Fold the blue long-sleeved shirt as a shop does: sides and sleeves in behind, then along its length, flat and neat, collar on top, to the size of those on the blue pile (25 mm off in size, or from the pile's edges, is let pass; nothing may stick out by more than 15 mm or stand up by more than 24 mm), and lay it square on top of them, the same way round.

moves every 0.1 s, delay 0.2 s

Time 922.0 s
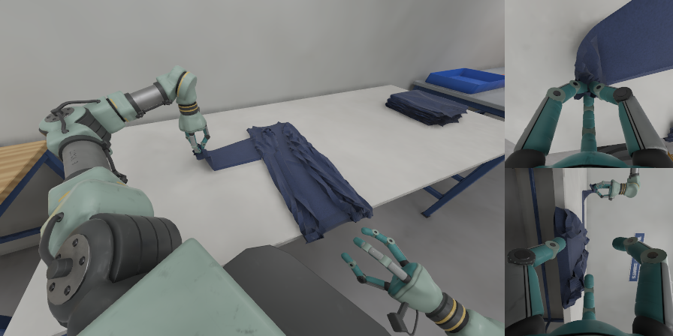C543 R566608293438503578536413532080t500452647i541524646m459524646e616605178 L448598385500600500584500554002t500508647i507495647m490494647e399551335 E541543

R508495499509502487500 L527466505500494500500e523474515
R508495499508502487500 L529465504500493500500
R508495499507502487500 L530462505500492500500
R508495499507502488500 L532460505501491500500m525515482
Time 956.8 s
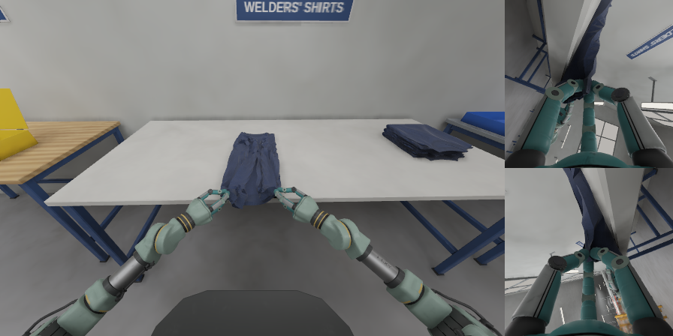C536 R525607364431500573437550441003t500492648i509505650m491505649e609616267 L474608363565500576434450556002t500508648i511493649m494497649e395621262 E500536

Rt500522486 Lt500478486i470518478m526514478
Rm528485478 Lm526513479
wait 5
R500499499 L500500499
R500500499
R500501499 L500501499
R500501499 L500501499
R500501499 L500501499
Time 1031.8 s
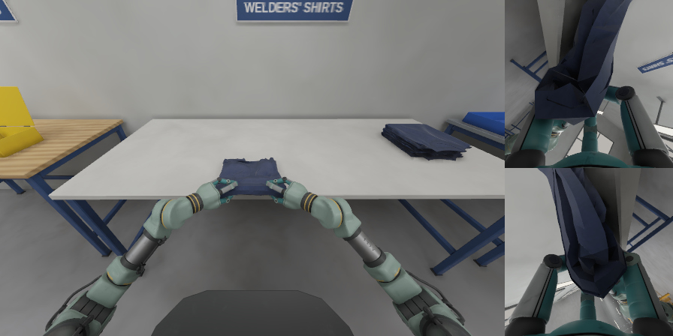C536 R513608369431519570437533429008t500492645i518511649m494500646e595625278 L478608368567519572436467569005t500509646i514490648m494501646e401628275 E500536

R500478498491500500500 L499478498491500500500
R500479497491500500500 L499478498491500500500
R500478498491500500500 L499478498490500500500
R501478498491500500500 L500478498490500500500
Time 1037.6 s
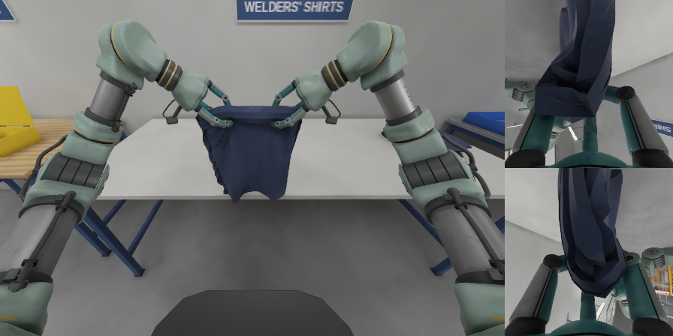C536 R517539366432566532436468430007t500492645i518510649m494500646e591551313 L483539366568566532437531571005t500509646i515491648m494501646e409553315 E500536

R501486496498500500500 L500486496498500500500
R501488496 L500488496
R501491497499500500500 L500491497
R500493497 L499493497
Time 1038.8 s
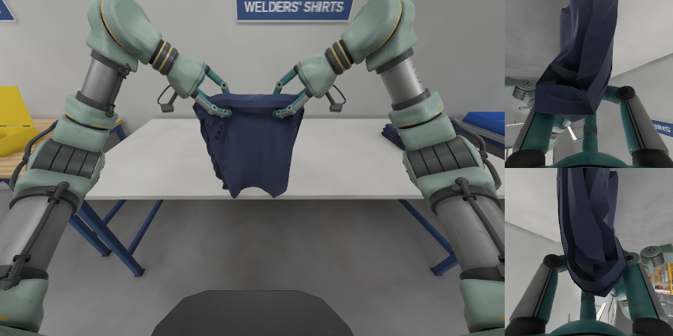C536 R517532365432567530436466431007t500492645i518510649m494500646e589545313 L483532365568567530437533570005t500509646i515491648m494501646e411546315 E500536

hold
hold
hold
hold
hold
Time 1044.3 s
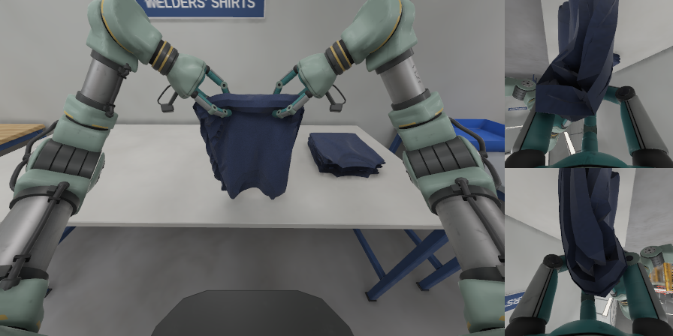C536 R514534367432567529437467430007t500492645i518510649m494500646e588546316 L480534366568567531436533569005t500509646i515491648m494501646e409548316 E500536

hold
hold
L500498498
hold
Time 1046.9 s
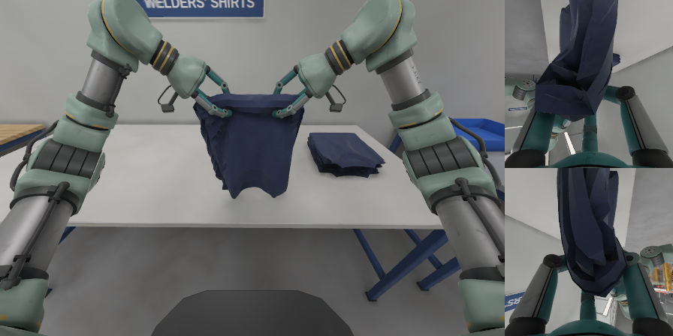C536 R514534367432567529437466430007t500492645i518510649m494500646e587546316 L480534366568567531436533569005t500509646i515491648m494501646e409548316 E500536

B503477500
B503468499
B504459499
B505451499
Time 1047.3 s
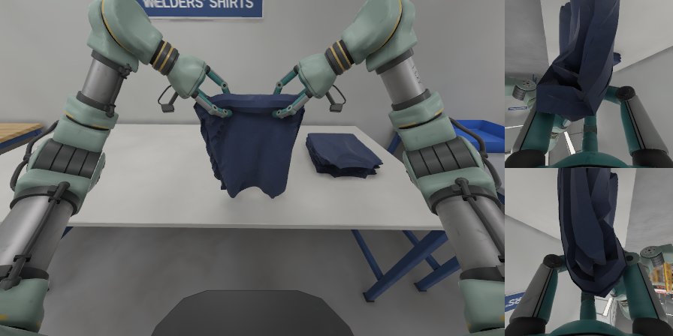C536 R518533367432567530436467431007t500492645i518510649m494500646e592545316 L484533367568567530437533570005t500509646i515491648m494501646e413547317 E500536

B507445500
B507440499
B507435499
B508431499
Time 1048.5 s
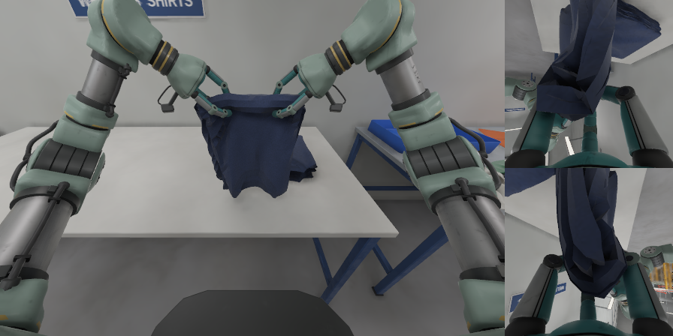C536 R521534366432567529437466430007t500492645i518510649m494500646e594546316 L487534366567567531435533569005t500509646i515491648m494501646e415548315 E500536

B505452499
B505460499
B504468500
B503476500
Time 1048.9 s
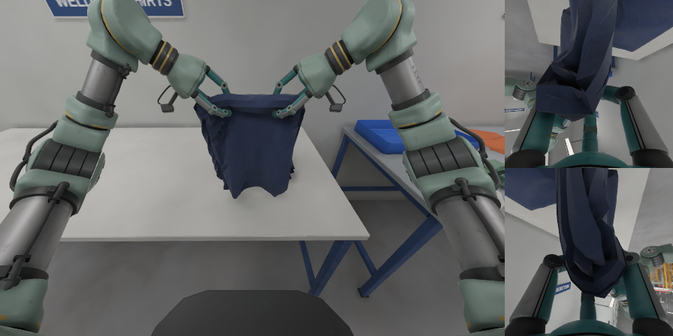C536 R521532363432567530437466430007t500492645i518510649m494500646e593544311 L487532363568567530436533570005t500509646i515491648m494501646e414546313 E500536

B501485500
hold
hold
hold
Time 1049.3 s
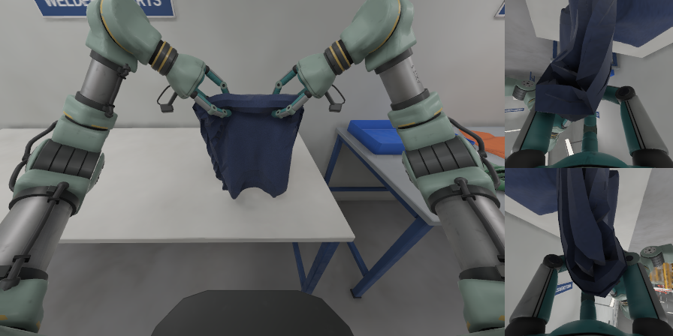C535 R518533366432567531436466431007t500492645i518510649m494500646e590545313 L485533366568567529437533570005t500509646i515491648m494501646e411547317 E500536

hold
hold
hold
hold
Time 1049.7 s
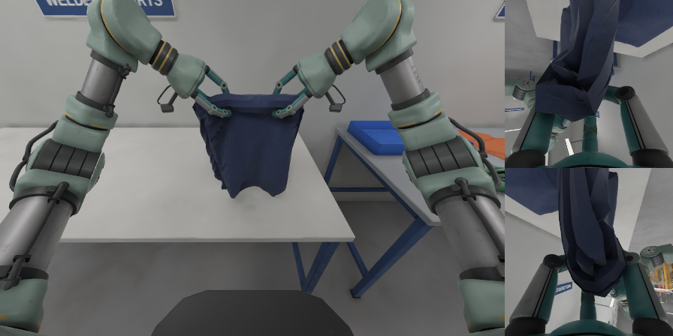C535 R518533366433567531435467431007t500492645i518510649m494500646e591545314 L484533366568567529437533571005t500509646i515491648m494501646e412547317 E500536

hold
hold
hold
L500499499
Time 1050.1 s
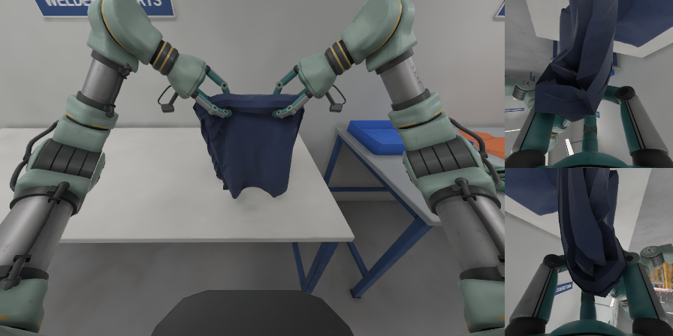C535 R518533366432567531436466431007t500492645i518510649m494500646e590545313 L484533366568567529437533571005t500509646i515491648m494501646e412547317 E500536

hold
hold
hold
hold
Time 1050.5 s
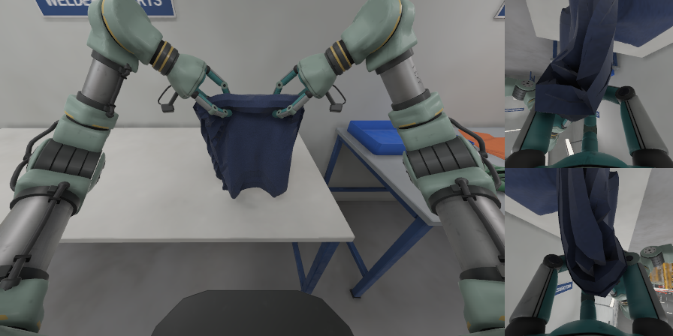C535 R518533366432567531435466431007t500492645i518510649m494500646e590545313 L485533366568567529437533571005t500509646i515491648m494501646e412547317 E500536

hold
hold
hold
hold
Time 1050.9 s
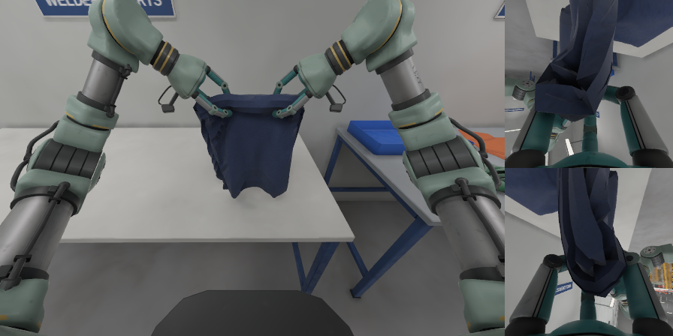C535 R518533366432567531435466431007t500492645i518510649m494500646e590545313 L485533366568567529437533571005t500509646i515491648m494501646e412547317 E500536

hold
hold
hold
hold
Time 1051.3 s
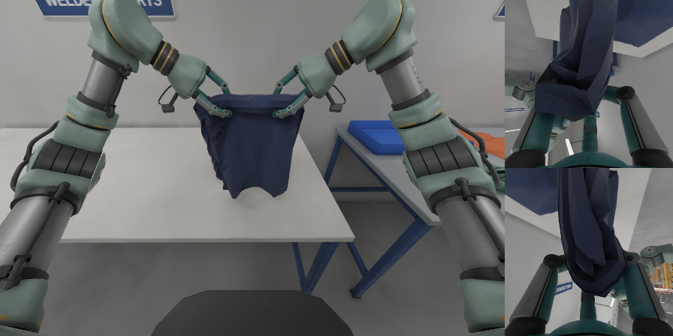C535 R518533366432567531435466431007t500492645i518510649m494500646e590545313 L485533366568567529437533571005t500509646i515491648m494501646e412547317 E500536

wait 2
R500499498 L500498497
R500499497 B501500500
R500499496 L499498495 B503500500
R500498494 L499498494 B504500500
R500499493 L499499493 B505500500
R500498490 L500499491 B507500500
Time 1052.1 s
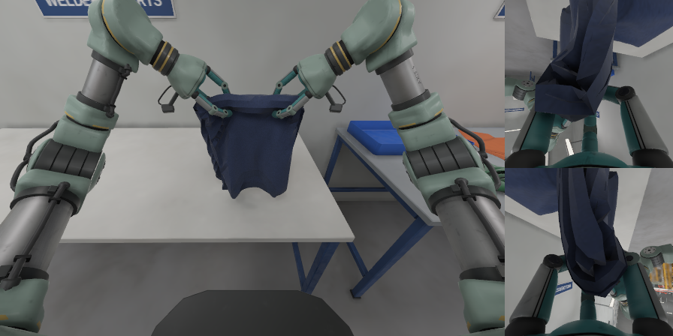C535 R518533366432567531435467431007t500492645i518510649m494500646e590546314 L485533366568567529437533571005t500509646i515491648m494501646e412547317 E500536

R501498488 L500498488 B508500500
R501498487 L500498487 B509500500
R500499486 L500498485 B510500500
R500498484 L499498484 B512500500
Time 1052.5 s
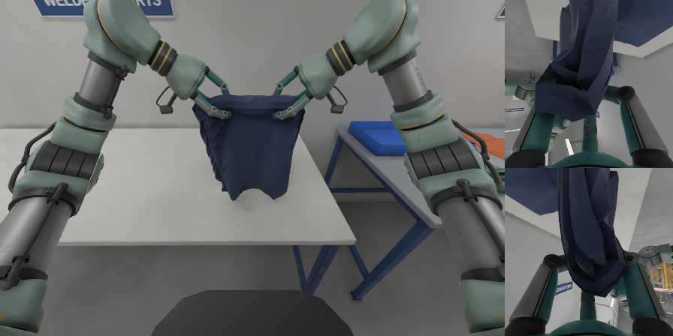C535 R518534365432567530436467431007t500492645i518510649m494500646e592548315 L485535365568567530437533570005t500509646i515491648m494501646e412549317 E500536

R500498483 L499499483 B513500500
R500498482 L499499482 B514500500
R500499481 L500499480 B515500500
R500498479 L500498479 B515500501
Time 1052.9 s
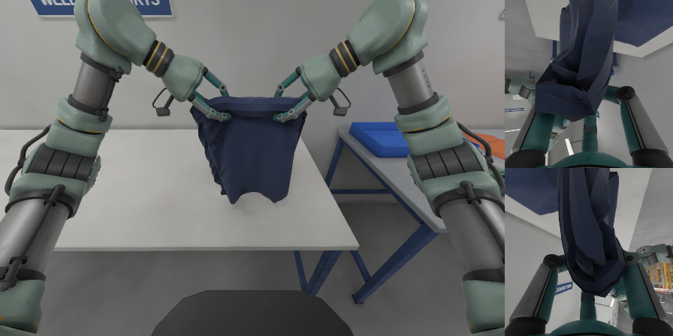C536 R519533360433567531435467432007t500492645i518510649m494500646e594547314 L485533361568567529437533571005t500509646i515491648m494501646e410548318 E500536

R500498478 L500498478 B516499501
R500498477 L499498477 B516499500
R501499477 L500498477 B517500500
R501499477 L500499477 B517500500
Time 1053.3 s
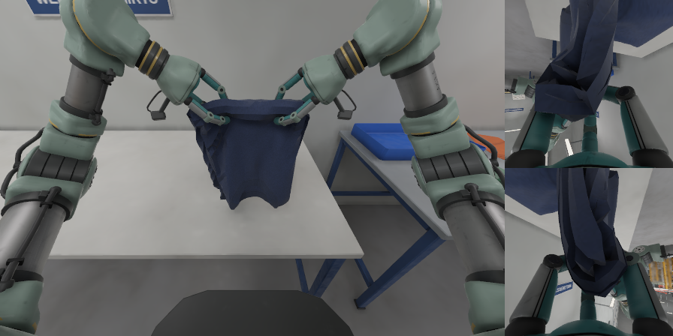C537 R513535353432567530437467430007t500492645i518510649m494500646e591550314 L479535353568567531436533569005t500509646i515491648m494501646e403551314 E500536

R499498476 L499498476 B518500500
R499498476 L499499476 B518500500
R500498476 L500498476 B518500500
R500499476 L499499477 B517500501
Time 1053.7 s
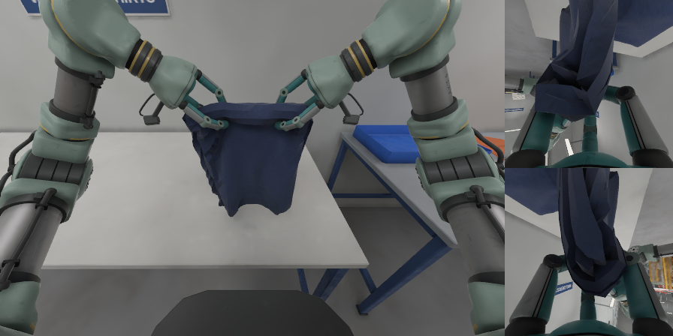C536 R519533350432567530436467430007t500492645i518510649m494500646e598549316 L485533349568567530436533569005t500509646i515491648m494501646e407550317 E500536

R501499476 L500498476 B517500501
R500498476 L499498476 B517500500
R500498477 L499498477e502502501 B516500500
R500498479 L500499479e501504501 B515500500
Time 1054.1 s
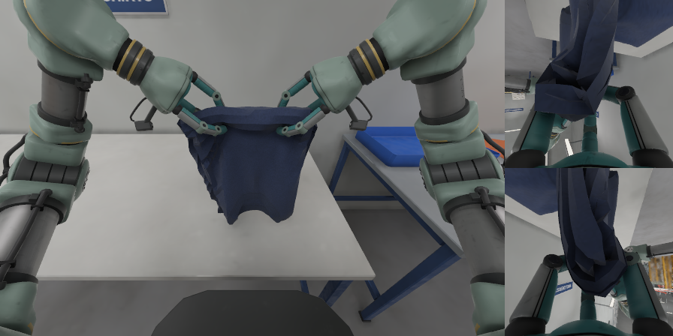C536 R518532335432567530437467430007t500492645i518510649m494500646e599548309 L484532335568567531436533569005t500509646i515491648m494501646e405550309 E500536

R500498479 L500498479 B515499500
R500498480e499503501 L500498480 B514499500
R501499481 L500498482 B513500500
R500499482 L500499482 B512500500
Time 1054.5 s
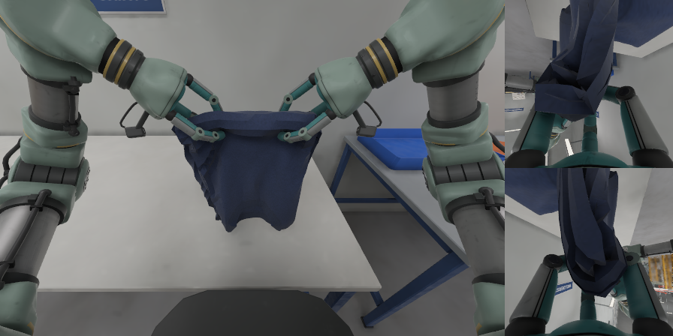C536 R516529328432567530437467430007t500492645i518510649m494500646e598544308 L483529328568567530436533569005t500509646i515491648m494501646e404547309 E500536

R499498483 L498499483 B512500500
R500498485 L499498485 B510500501
R500499487 L500498487 B509500500
R500499488 L500498488 B507500500
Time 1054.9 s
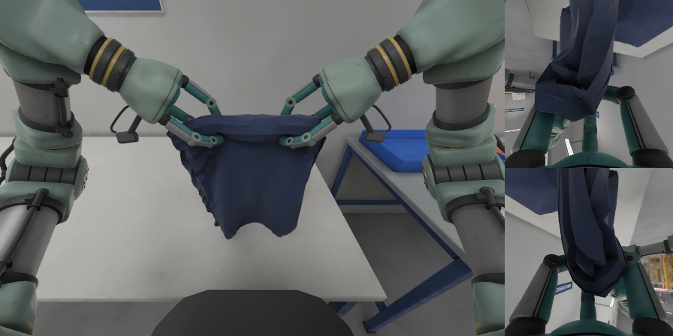C535 R519529331432567530436467430007t500492645i518510649m494500646e601545316 L486529331568567530436533569005t500509646i515491648m494501646e406546317 E500536

R501498490 L500498489 B506500500
R500498492 L500499492 B505500500
R500498493 L499498494 B504500500
L500499496
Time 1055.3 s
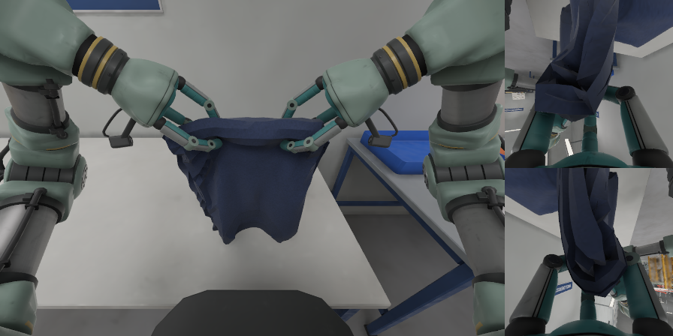C536 R513535320432567529437466430007t500492645i518510649m494500646e595551310 L480535320568567531435533569005t500509646i515491648m494501646e400552309 E500536

hold
hold
hold
hold
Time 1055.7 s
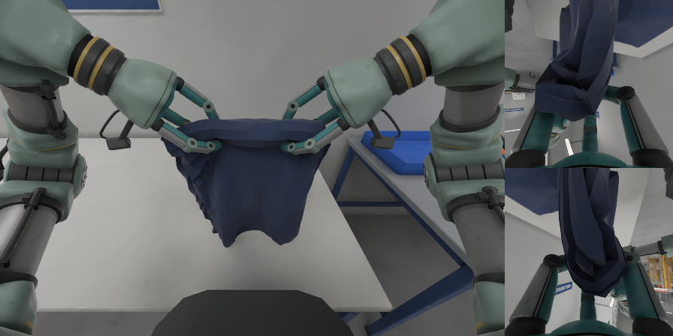C536 R513535319432567529437466430007t500492645i518510649m494500646e595550310 L480535318568567531436533569005t500509646i515491648m494501646e400552309 E500536

hold
R500499499 L500499499
hold
hold
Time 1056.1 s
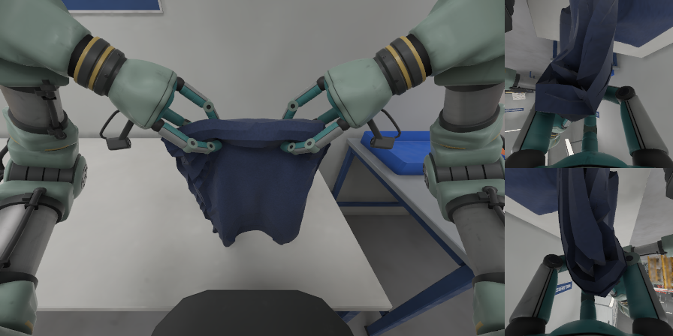C536 R513535319432567529437466430007t500492645i518510649m494500646e595550310 L480535318568567531436533569005t500509646i515491648m494501646e400552309 E500536

hold
hold
hold
hold
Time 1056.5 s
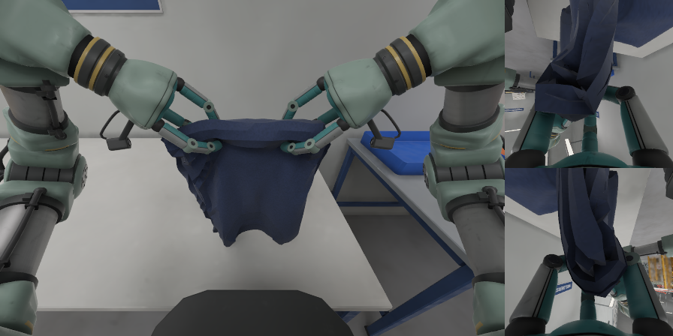C536 R513535319432567529437466430007t500492645i518510649m494500646e595551310 L480535318568567531436533569005t500509646i515491648m494501646e400552309 E500536

hold
hold
hold
hold
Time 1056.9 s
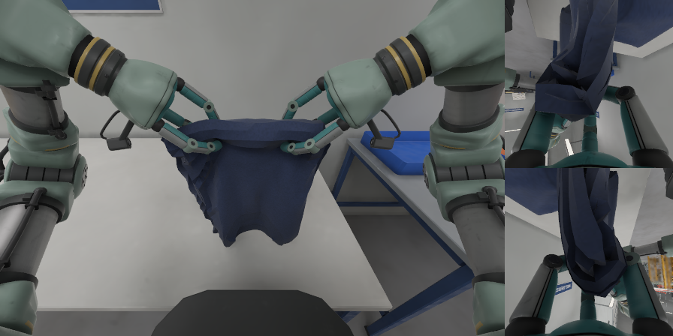C536 R513535319432567529437466430007t500492645i518510649m494500646e595551310 L480535318568567531436533569005t500509646i515491648m494501646e400552309 E500536

hold
hold
hold
hold
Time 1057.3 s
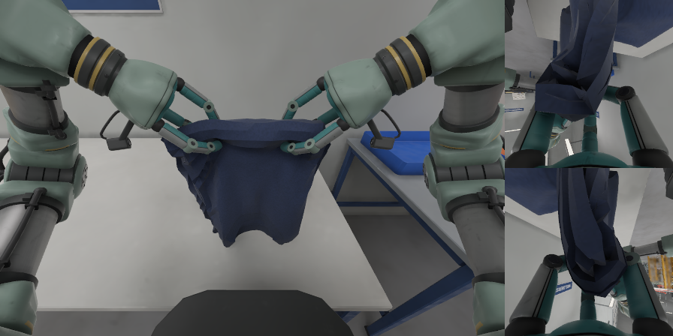C536 R513535319432567529437466430007t500492645i518510649m494500646e595551310 L480535318568567531436533569005t500509646i515491648m494501646e400552309 E500536

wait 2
R500499499 L500499499
R500500499 L500500499
R500502500 L500502500
R501504501 L500503502
R501505503 L499505503
R501507503 L500507504
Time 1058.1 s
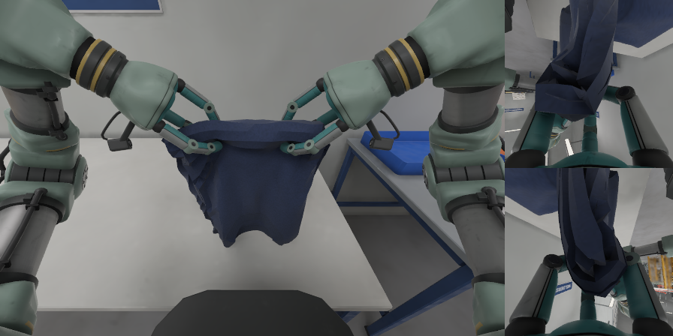C536 R513536319432567529437466430007t500492645i518510649m494500646e595551310 L480536319568567531436533569005t500509646i515491648m494501646e400552309 E500536

R501509504 L500509505
R501511505 L500510506
R501511506 L500511507500501500500
R500512507 L499512507
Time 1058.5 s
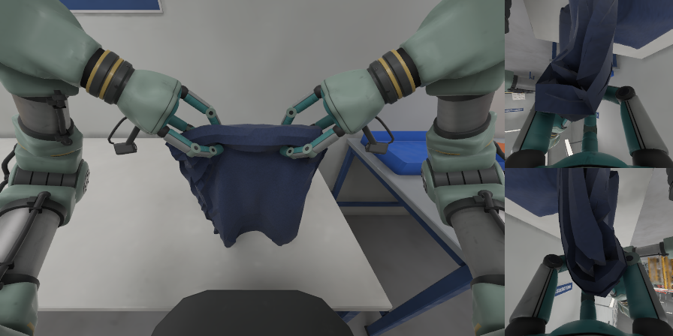C536 R513539321432567529437466430007t500492645i518510649m494500646e596553310 L480539321568567531436533569005t500509646i515491648m494501646e400555309 E500536

R500513508 L499513508
R500514508500501500500 L499513508
R501514508 L500514509
R501514509 L500514509
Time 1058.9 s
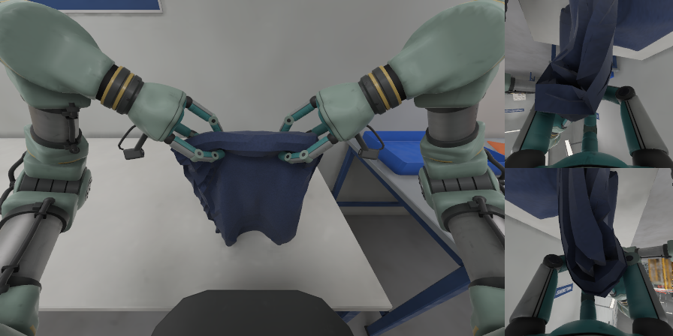C536 R513543324432567529437466430007t500492645i518510649m494500646e597557310 L480543323568567530436533569005t500509646i515491648m494501646e399559309 E500536

R500514509501500500500 L500514509
R500515509 L499514509501500499500
R500514509 L499514510
R500514510 L499514510
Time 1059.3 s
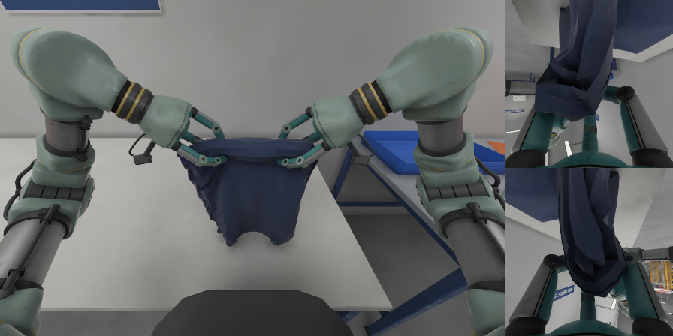C536 R513548327432567530437467430007t500492645i518510649m494500646e598562309 L480548327568567530436533570005t500509646i515491648m494501646e398564308 E500536

R500513510 L499514510
R500513511501500500500 L500513510
R500511511 L500512511501500501500
R500511512 L500510512
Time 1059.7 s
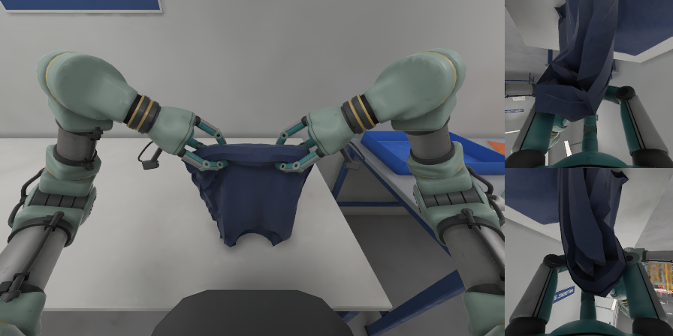C536 R513554331432567530437467430007t500492645i518510649m494500646e598567308 L479554331568566531437533570005t500509646i515491648m494501646e397569307 E500536

R500509513501500500500 L499509513
R500509513 L499508513501500500500
R500508514501500500500 L499508514
R500507515501500500500 L499507515502500500500
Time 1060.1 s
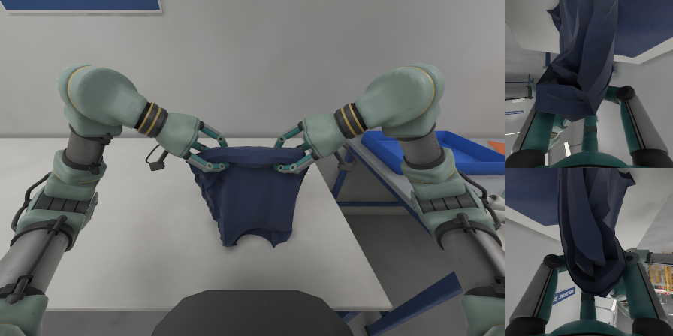C536 R513557335432566531437468429007t500492645i518510649m494500646e599570308 L479557335568566531436532570005t500509646i515491648m494501646e397572306 E500536

R500506516502500500500 L499506516
R500506516 L499506516
R500506516 L500506516501500499500
R500506516501500500500 L500506516501500499500
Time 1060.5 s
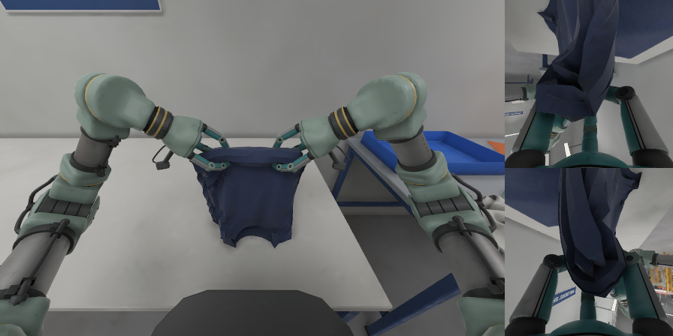C536 R513560341432566532437469429007t500492645i518510649m494500646e598572307 L479560340568566532436531571005t500509646i515491648m494501646e397574306 E500536

R500506516502500500500 L500506516502500500500
R500506516 L500506516
R501506516 L500506516
R501507515 L500507515501500500500e507508502
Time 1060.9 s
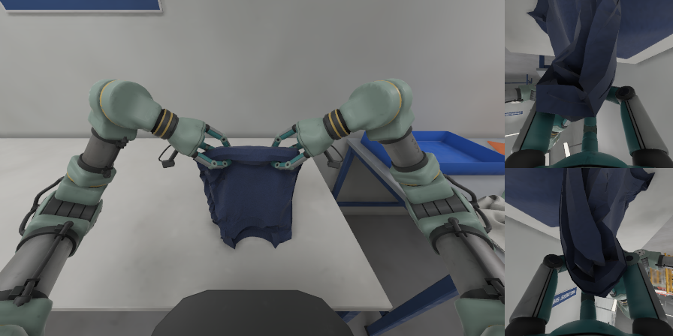C536 R513563346432565532437470428007t500492645i518510649m494500646e598574307 L479563346568565533437530571005t500509646i515491648m494501646e397576306 E500536

R501507515501500500500 L500507515
R500507515 L500507515
R500506515 L499506516502499500500
R500506515501501500500 L500506516
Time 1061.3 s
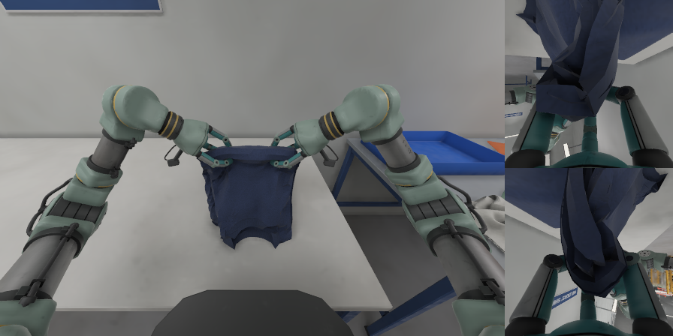C536 R513566352432565533437470428007t500492645i518510649m494500646e597576308 L479566352568565533437529572005t500509646i515491648m494501646e399578306 E500536

R501506515 L500506515
R501506515502500500500 L500506514501500500500
R501505514 L500505513
R501505513 L500505513501500500500
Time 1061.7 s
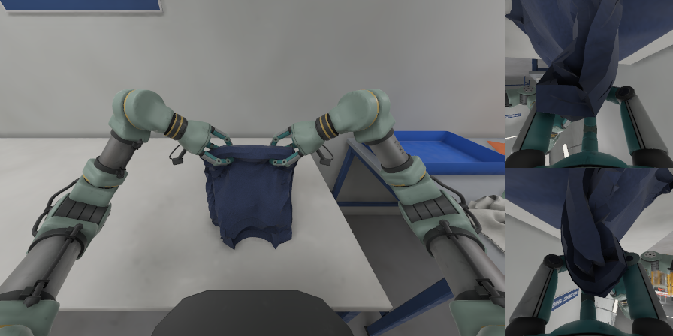C536 R513568357432565534437471428007t500492645i518510649m494500646e596577308 L479568357568565535436528572005t500509646i515491648m494501646e400580307 E500536

R501504511e492506503 L500504512
R501504510e493507502 L500504510
R501503508501501500500e494505502 L500503508
R500502507e497502501 L500502506
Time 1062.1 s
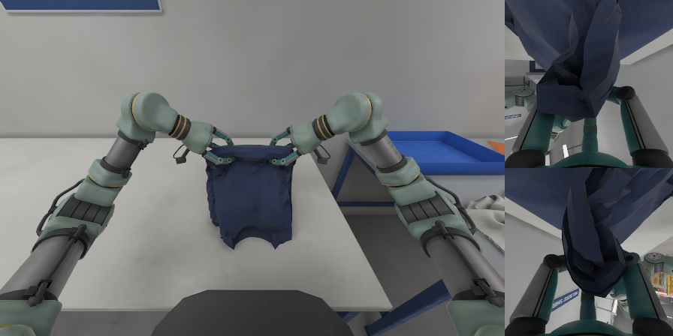C536 R513570362431564534437472427007t500492645i518510649m494500646e595578308 L479570362568564535436528572005t500509646i515491648m494501646e401580307 E500536

R500500504 L500500504501500500500
R500499502 L500499502
L500499501
hold
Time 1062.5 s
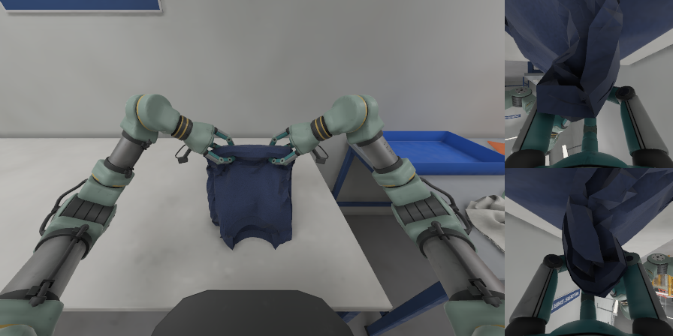C536 R513571364432564535437472428007t500492645i518510649m494500646e593579309 L479571364568564535436527572005t500509646i515491648m494501646e402581307 E500536

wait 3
R500499500
R500500501 L499499500
R500501502 L499500502
R500502503 L499501504
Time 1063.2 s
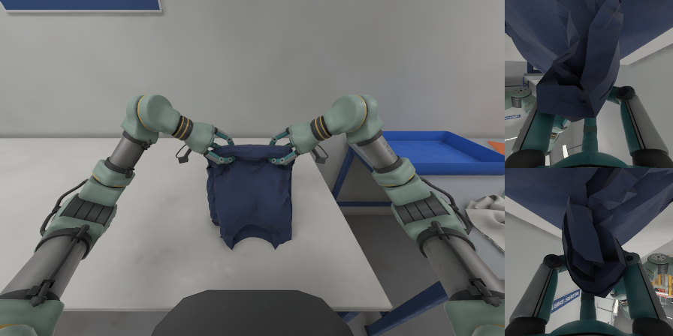C536 R513571365432564535437472428007t500492645i518510649m494500646e593579309 L479572365568564536436527572005t500509646i515491648m494501646e402581307 E500536

R499502505501500500500 L499503505
R499503507 L498503507501500499500
R498504509 L498504508
R498505510501500500500 L497505510
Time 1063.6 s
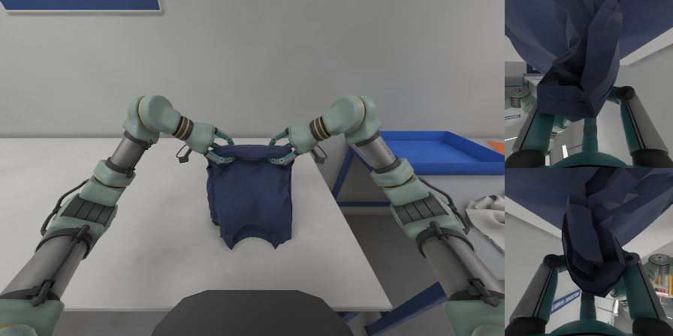C536 R513572366432564535437472428007t500492645i518510649m494500646e593580309 L479572366568564536436527572005t500509646i515491648m494501646e403581307 E500536

R498506511 L497505511501500500500
R498506511 L497506512
R498507512501500500500 L497506512501500500500
R498507512 L497507513
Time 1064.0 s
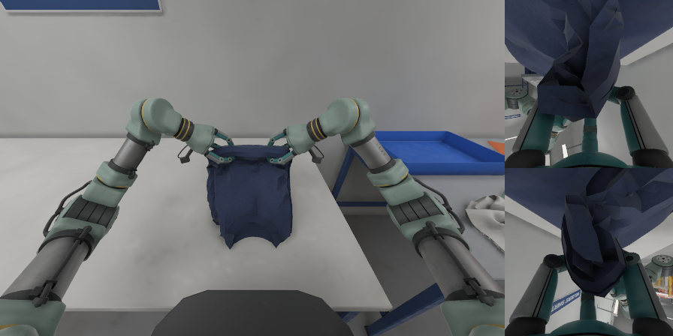C536 R512574369432564536437473427007t500492645i518510649m494500646e591580309 L478574369568563536437527572005t500509646i515491648m494501646e403582307 E500536

R498507513502500500500 L497507513502499500500
R498506513 L497507513
R498506513 L497506512
R498506513501500500500 L497506512501500500500
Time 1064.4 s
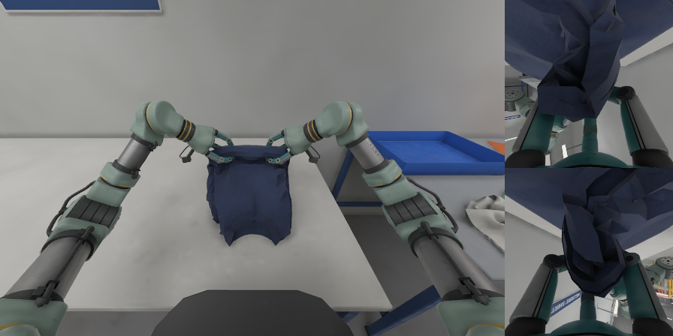C536 R511577374432563536437474427007t500492645i518511649m494500646e589581310 L478577374568563537437527573005t500509646i515490648m494501646e404583308 E500536

R498506513 L498506513
R498506513501500500500 L498506513501500500500
R498506513 L498506513
R499506513501500500500 L498506513
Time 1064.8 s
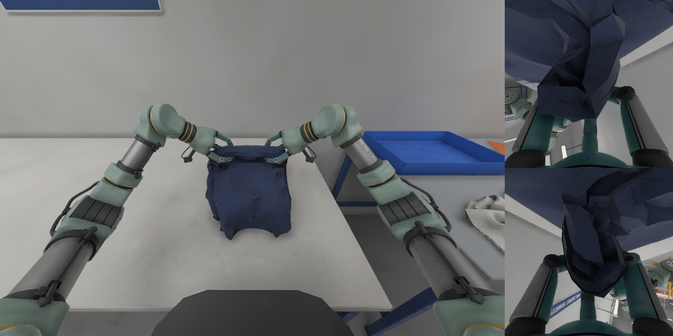C536 R511580379431563537437475426007t500492645i518511649m494500646e587582311 L477580378568563537437526573005t500509646i515490648m494501646e405583308 E500536

R499506513 L499506513501500500500
R500506513501500500500 L499505513
R500506513 L499505513
R500506513 L500505513
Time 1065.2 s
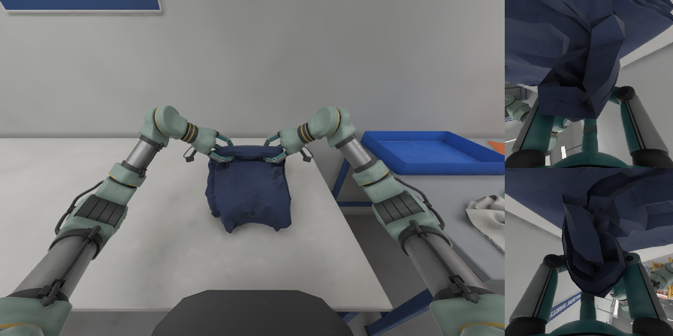C536 R510582383431563537437475426007t500492645i518511649m494500646e585582312 L476582383568563538437525573005t500509646i515490648m494501646e407583309 E500536

R500505513 L500506513501500500500
R501505513501501500500 L500506513
R501505514 L500505514
R501505514 L501505514501499500500
